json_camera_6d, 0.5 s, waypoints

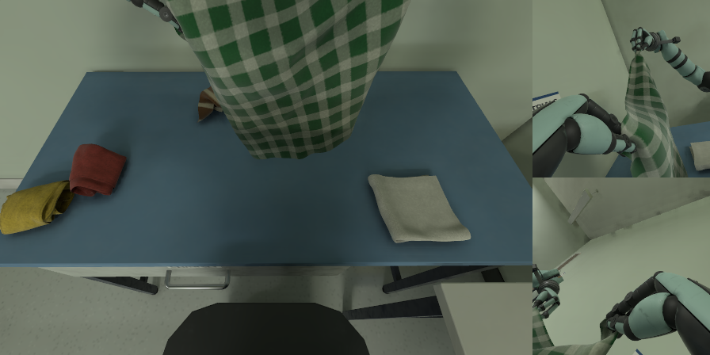R 149 -264 175, -77 11 63, -57 -56 -61, 0, tips 14 38 104, 18 43 106, 4 33 102. L -103 -186 286, 65 52 56, -69 71 15, 0, tips 14 -37 105, 19 -43 106, 3 -39 105. Base. Head 0 48. Camera 1298, 0 -52 -86
{"right": {"position": [0.149, -0.264, 0.175], "rotation": [-0.285, 0.824, -0.490, -0.567, -0.557, -0.607], "gripper": 0.000, "thumb": [0.014, 0.038, 0.104], "index": [0.018, 0.043, 0.106], "middle": [0.004, 0.033, 0.102]}, "left": {"position": [-0.103, -0.186, 0.286], "rotation": [0.314, 0.483, -0.817, -0.692, 0.706, 0.151], "gripper": 0.000, "thumb": [0.014, -0.037, 0.105], "index": [0.019, -0.043, 0.106], "middle": [0.003, -0.039, 0.105]}, "base": [0.000, 0.000, 0.000], "head": [0.000, 0.839]}

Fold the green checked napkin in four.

{"right": {"position": [0.167, -0.226, 0.201], "rotation": [-0.414, 0.782, -0.466, -0.613, -0.618, -0.493], "gripper": 0.000, "thumb": [0.017, 0.067, 0.087], "index": [0.015, 0.020, 0.094], "middle": [0.005, 0.028, 0.099]}, "left": {"position": [-0.126, -0.188, 0.252], "rotation": [0.416, 0.638, -0.648, -0.656, 0.704, 0.272], "gripper": 0.000, "thumb": [0.018, -0.073, 0.086], "index": [0.014, -0.020, 0.093], "middle": [0.005, -0.028, 0.099]}, "base": [0.000, 0.000, 0.000], "head": [-0.001, 0.839]}
